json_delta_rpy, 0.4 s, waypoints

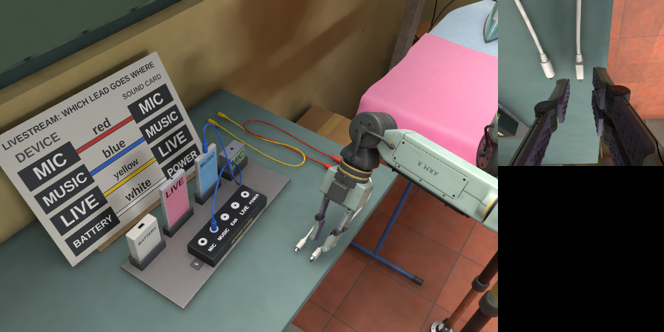R 466 377 58, 3 46 -89, -100 9 1, 24. Base. Camera 264 913 810, 42 -57 -71, -80 -60 1

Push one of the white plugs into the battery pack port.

{"arm": {"position": {"x": 1.5, "y": -3.3, "z": -20.2}, "rotation": {"roll": 17.2, "pitch": -2.2, "yaw": 1.8}}, "base": {"forward": 0.0, "left": 0.2, "turn_left": 0.0}}
